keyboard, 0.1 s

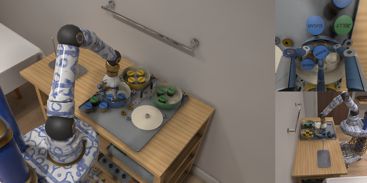R -90 1069 1007, -7 99 -9, -36 6 93, 47, tips 0 -33 146, 26 15 146, -27 15 146. Base. Camera 1121, 4 71 70, 100 -5 0

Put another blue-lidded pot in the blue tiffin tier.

> z4 index 1 0 0 middle -1 1 0
